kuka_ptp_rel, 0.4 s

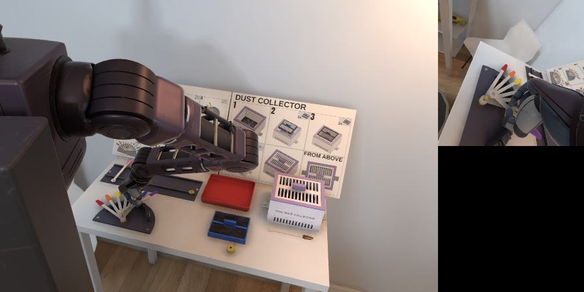R joints 38 45 -87 107 26 -46 36, 364 -89 39, -11 -10 -99, 73 67 -15, 0, tips 15 31 90, 16 47 91, 6 36 56, -8 33 50, -17 32 46. Torso joints 811. Base. Camera -359 -264 722, 83 -8 -55, -7 -100 5

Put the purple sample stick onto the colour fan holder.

PTP_REL {A1 -4.63, A2 3.40, A3 3.32, A4 2.58, A5 -7.97, A6 6.61, A7 3.30}
